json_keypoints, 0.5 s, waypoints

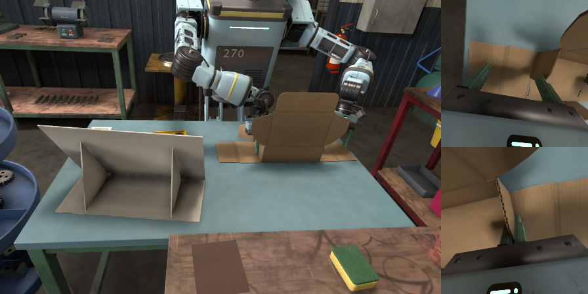R 467 -7 17, 23 -1 -97, -7 -100 0, 3. L 490 297 60, 25 -22 -94, -11 -97 20, 95. Base. Camera 1366 -361 627, -83 18 -53, 18 98 6
{"right": {"points": [439.1, -5.1, 133.3, 467.9, 4.4, 16.6, 466.4, -18.2, 16.6]}, "left": {"points": [459.2, 323.2, 172.8, 483.4, 241.2, 70.9, 495.6, 353.1, 48.4]}, "base": [0.0, 0.0, 0.000]}

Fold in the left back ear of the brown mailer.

{"right": {"points": [442.4, -5.5, 121.1, 469.3, 3.9, 4.1, 468.3, -16.1, 4.0]}, "left": {"points": [472.2, 227.4, 166.0, 513.4, 167.5, 54.6, 520.0, 282.3, 54.7]}, "base": [0.3, 0.0, 0.000]}
